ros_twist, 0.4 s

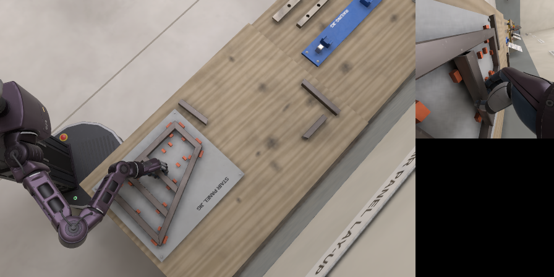R 478 -300 888, 30 -48 -83, 84 54 -1, 20, tips 13 23 105, 18 55 106, 3 56 105, -10 52 102, -23 52 92. Base. Camera 600 -566 2347, 7 24 -97, 96 -27 0

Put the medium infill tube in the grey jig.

twist: {linear: {x: 0.002, y: 0.000, z: -0.023}, angular: {x: 0.00, y: 0.00, z: 0.00}}
gripper: {position: 0.005}
thumb: {thumb_x: 0.000, thumb_y: 0.000, thumb_z: 0.000}
index: {index_x: 0.000, index_y: 0.000, index_z: 0.000}
middle: {middle_x: 0.000, middle_y: 0.000, middle_z: 0.000}
ring: {ring_x: 0.000, ring_y: 0.000, ring_z: 0.000}
little: {little_x: 0.000, little_y: 0.000, little_z: 0.000}
cmd_vel: {linear: {x: 0.000, y: 0.000}, angular: {z: 0.000}}
